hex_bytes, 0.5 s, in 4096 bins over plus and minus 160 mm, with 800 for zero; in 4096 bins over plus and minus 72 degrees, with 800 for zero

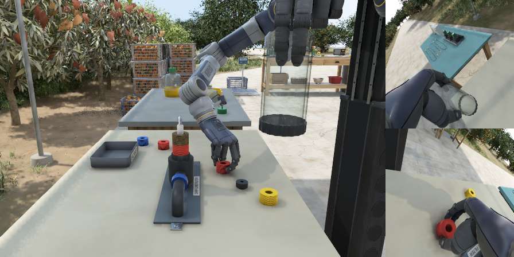R 90 345 824, 0 100 0, 69 0 -72, 37, tips 15 16 125, 24 68 126, 6 68 125, -10 43 56, -22 42 51. L 119 12 386, 0 100 0, 25 0 97, 50, tips 16 -14 124, 24 -78 125, 7 -78 125, -10 -43 56, -22 -41 51. Base. Camera 369, 0 27 96, 100 1 0

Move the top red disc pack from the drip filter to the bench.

8028038198008008006F57F77B28028018968028008A48048047E583B7F77FC81C800800800800800800A3B800800800800800800800800800800800800800800800800800800
